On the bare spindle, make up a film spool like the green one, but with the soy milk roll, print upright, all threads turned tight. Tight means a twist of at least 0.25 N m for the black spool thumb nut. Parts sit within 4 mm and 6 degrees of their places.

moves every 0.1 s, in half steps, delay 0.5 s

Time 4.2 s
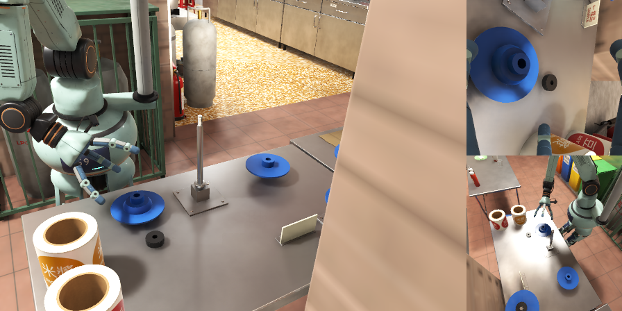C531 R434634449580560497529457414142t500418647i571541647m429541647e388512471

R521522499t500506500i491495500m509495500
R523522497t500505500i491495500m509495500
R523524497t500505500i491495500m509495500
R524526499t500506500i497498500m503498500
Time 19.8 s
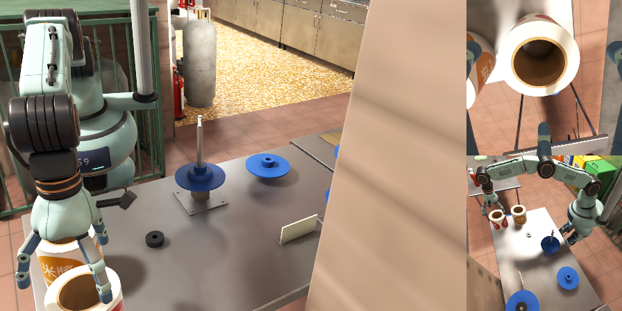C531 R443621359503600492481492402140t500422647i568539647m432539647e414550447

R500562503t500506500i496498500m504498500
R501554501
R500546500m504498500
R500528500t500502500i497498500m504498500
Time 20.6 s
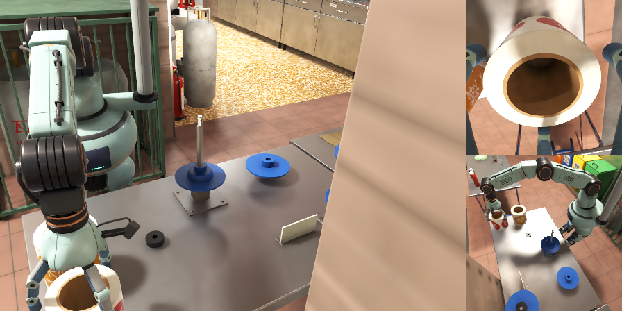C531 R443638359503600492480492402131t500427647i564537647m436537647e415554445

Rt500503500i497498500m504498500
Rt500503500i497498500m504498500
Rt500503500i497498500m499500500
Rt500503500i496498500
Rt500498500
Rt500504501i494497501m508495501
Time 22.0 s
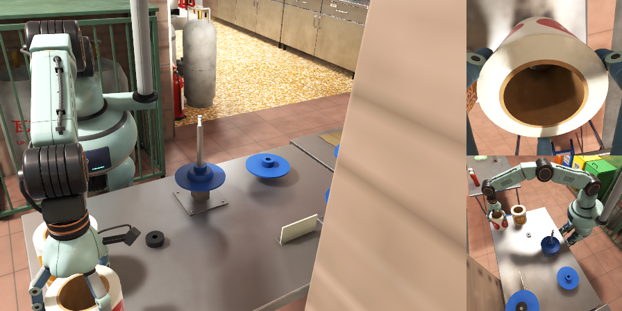C531 R443640359503600492480493402112t500435647i554531647m444533647e415555445

R542432582501488501500
R542432580501488501500
R542432580503488500500
R545430582503486500500
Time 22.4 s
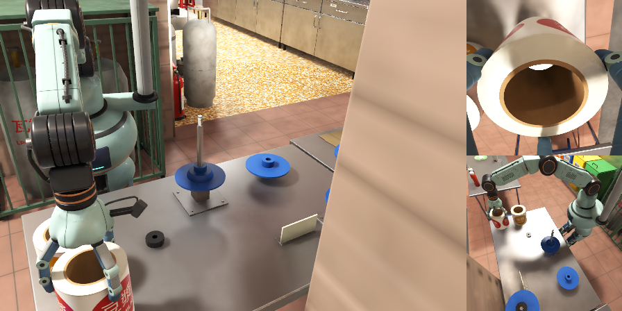C531 R447628366503600492483492402111t500436647i554532647m444533647e416542451

R543432581501486501500
R543430581501486501500
R542432580503486500500
R542432580501484499500
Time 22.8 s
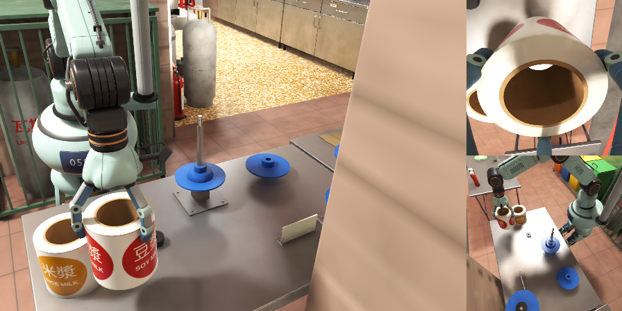C531 R457613384503600492492492401111t500436647i553532647m444532647e417525464

R542432580501484499500
R543432578503484500500
R545432580501482501500
R543434581500482500500
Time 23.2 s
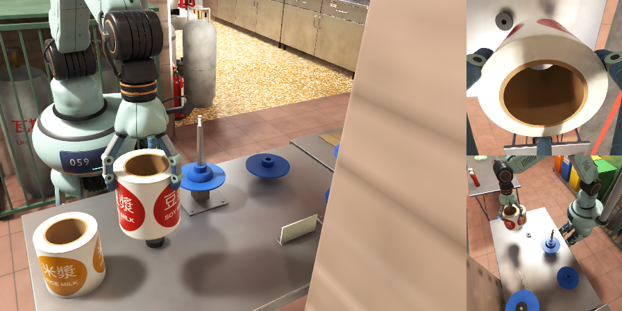C531 R465601399503600493502493400111t500435647i553532647m444532647e417514477

R536438588501480499500
R528448594501480499500i464478494m538478495
R518464601501480499500
R508480605501482501500
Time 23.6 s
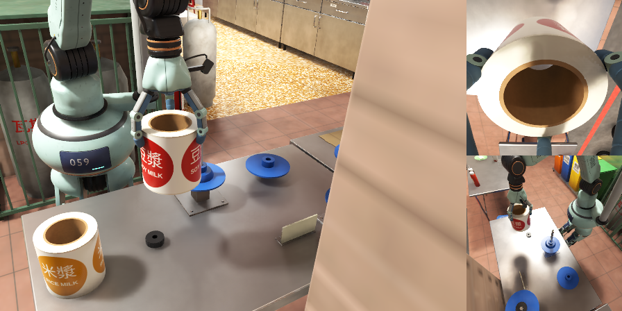C531 R476586419504600494515493401111t500435647i553531647m444532647e416507488

R499488607501480501500
R496496602501482499500
R495514578501486499500
R497536557503488500500
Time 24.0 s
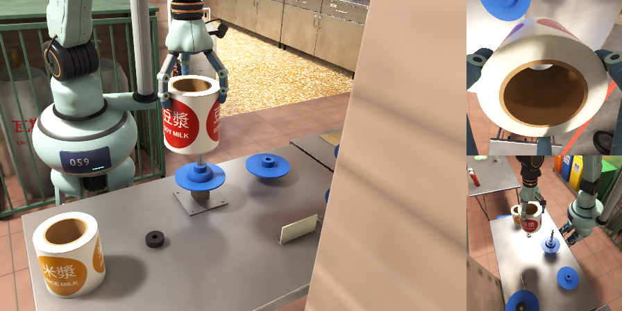C531 R485573438505600494529493405111t500435647i553531647m444532647e414502498

R498562530
R500582508
R500592500500500500500
R499592499
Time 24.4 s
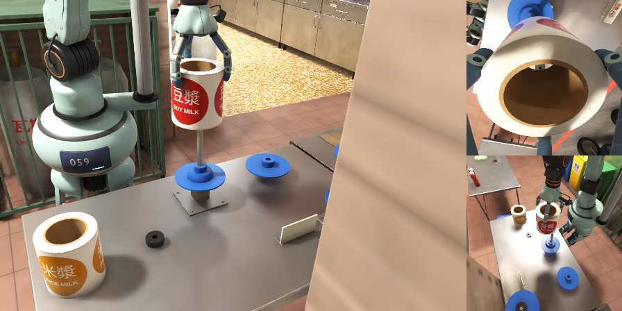C531 R485572461506600495543493410111t500435647i554531647m444533647e406497508

R497584500
R499576501
R499558501
R499540501
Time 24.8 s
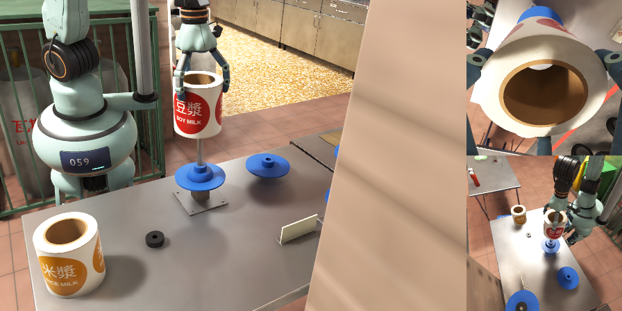C531 R485585469506600496547494412111t500435647i554531647m444532647e406496509

R499516499
hold
R499494501
hold
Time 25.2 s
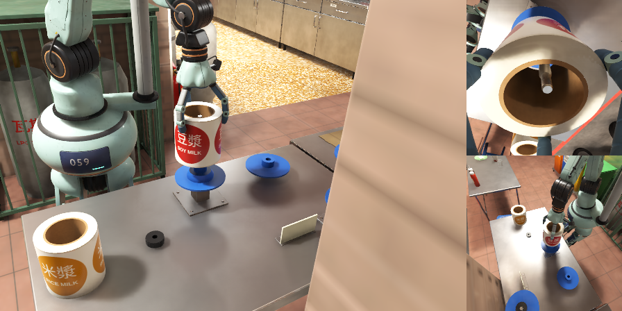C531 R485606469506600496547493412111t500435647i554531647m444532647e413499505

R501496501
R503506500
R506518500
R504522501
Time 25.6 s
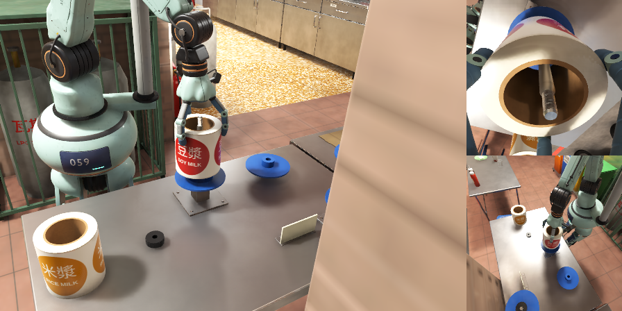C531 R485612469506600496547494412111t500435647i554531647m444532647e416501503

R501518501
R500514500
R499512501
R499506501
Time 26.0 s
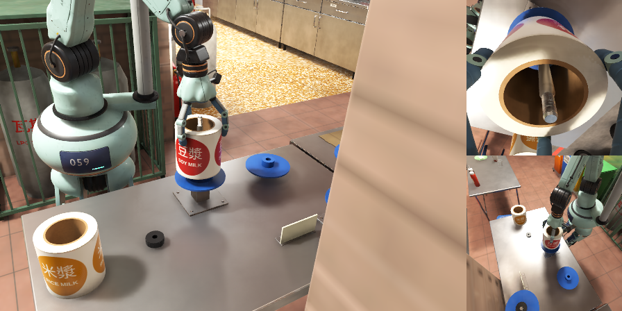C531 R485613469507600496547493412111t500435647i554531647m444532647e416501503

hold
R500502500501500501500
hold
hold
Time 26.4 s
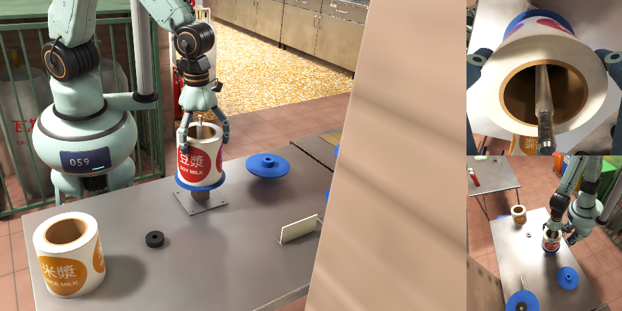C531 R486619469506600496547494412111t500435647i554531647m444532647e420503501

R500494500
hold
hold
hold
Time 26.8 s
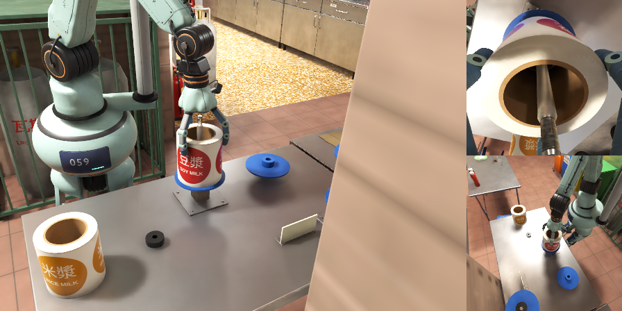C531 R486619469507600496547494412111t500435647i554531647m444533647e420503501

hold
hold
hold
hold
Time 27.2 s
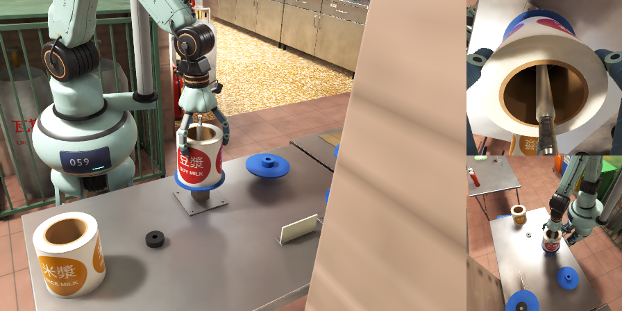C531 R486619469506600496547494412111t500435647i554531647m444533647e420503501

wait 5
R500504500500496500500t500516501i480487500m521487500
R500508500500492500500t500501500i498499500m502499500
R499506501500490500500t500498500i502501500m499501500
R499506501499490501500t500497500i503502500m497502500
R500500500499492501500t500491500i508505501m492505501
R500488500t500485500i516509500m487508500
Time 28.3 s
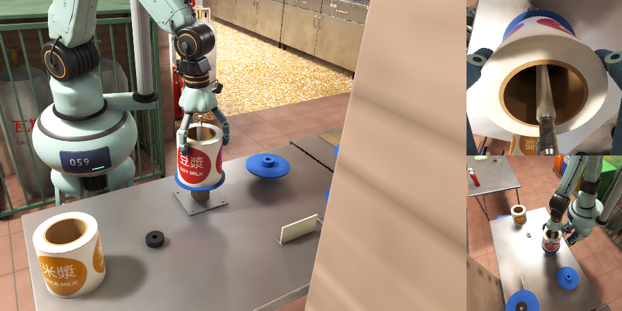C531 R486619469506600496547494412111t500435647i554531647m444533647e420503501

R500462500500498500500t500489500i513507499
R500440500t500498500i503501499m499500499
R507420507500500497500t500499500i500500499m500499500
R518416516501502493500t500506500i496498500m503498500
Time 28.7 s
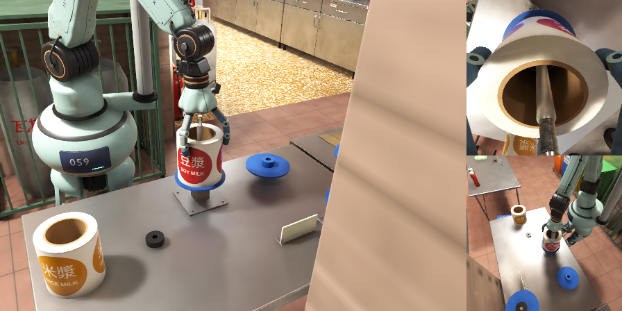C531 R486620469507600496552493415116t500433647i555532647m442533647e420503501

R542440534504504484500i496498500m503498500
R566474553506504477500t500511500i491495500m509495500
R577502561507506473500t500502500i495497501m504498501
R577516561509506472500t500509502i486492503m513492503
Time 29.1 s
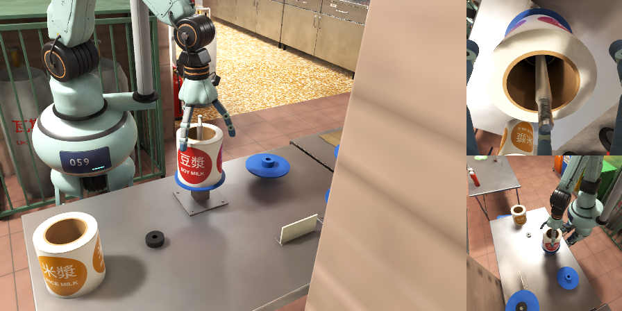C531 R486612469507600496555493417142t500420647i569540647m430541647e417501503

R575520559512506472500t500505499i497498499m506497499
R570518557514506475500t500507499i493496499m506497499
R556516546511504480500t500506499i497498498m504498498
R539512531509502486500t500506500i498499499m501499499
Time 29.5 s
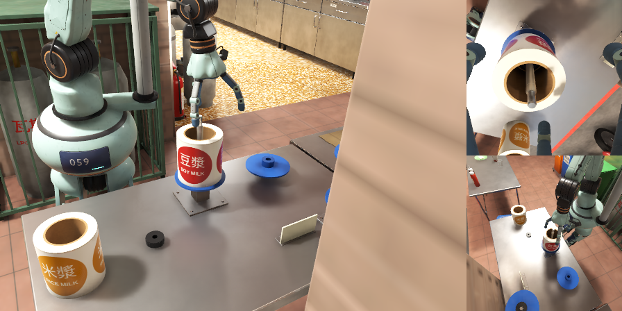C531 R495599477517598498552489415131t500427647i563537647m436537647e412498507

R521508516t500501499i499499499m502499499
R508504506501500496500t500501500
R501500501i496498500m503498500
Rt500508500i488493500m511493500
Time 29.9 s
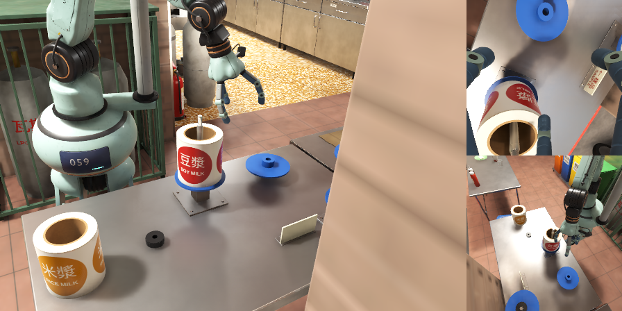C531 R512602490536593504546487412112t500435647i555532647m445532648e417500508

Rt500502500i497498500m503498500
R504504504501502499500i503502500m498501500
R517512514503504494500
R534520529504508487500
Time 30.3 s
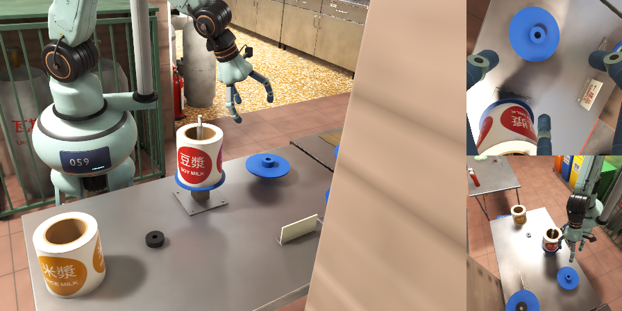C531 R518604494542590507544487411105t500439646i552530646m448530647e420501508

R546528541506514480500m498501500
R552536550506518477500m499501500
R553544551504524476500
R545552546502530476500
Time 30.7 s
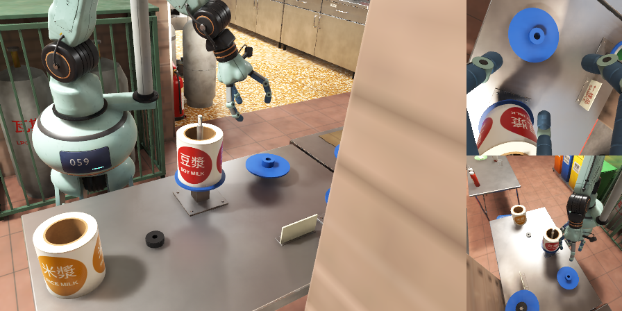C531 R518604494542590507544487411093t500443647i545526646m454526647e420501508

R531556534496536479500
R511556523492538483500
R491556511486540486500
R475552500480538491500
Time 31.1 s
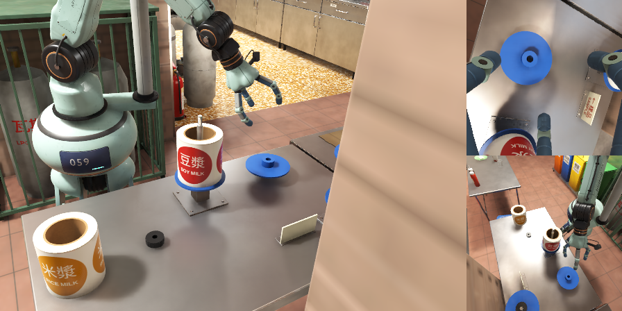C531 R528610503554584506533486407102t500441647i551530646m449529647e426503509

R462544493477536494500
R456534487477530497500
R459524487480524500500
R465516490484518501500
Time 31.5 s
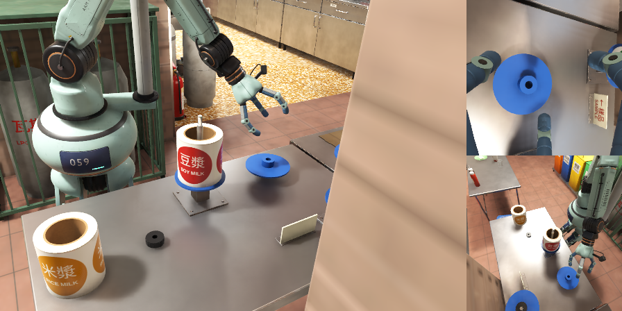C531 R534622510566575489506481402102t500441647i551530646m449530647e437508514

R480508494490510501500
hold
R499502499
hold
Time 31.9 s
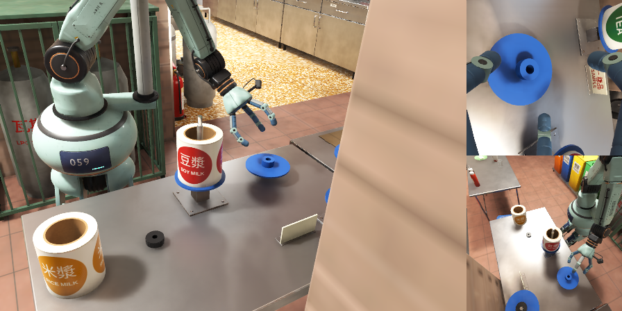C531 R527631508563567461479467408102t500441647i551530646m449530647e445513522

hold
R516510493
R531522486
R545532481
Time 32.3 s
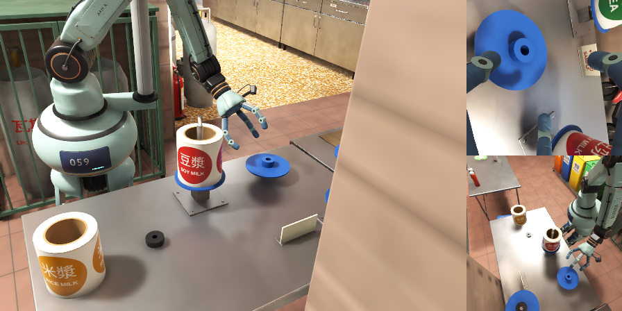C531 R522633506559564451472459413102t500441647i551530646m449530647e447515524

R551536478
R544536476
R533532482
R524526485
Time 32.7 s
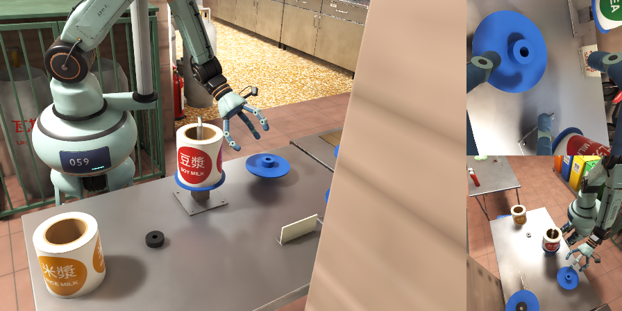C531 R524635505559564451472459413102t500441647i551530646m449530647e448516524

R519524485t500505500i495497500m504498500
R503516483
R490506484501502499500m504498500
R489500489t500502500i495497500m504498500
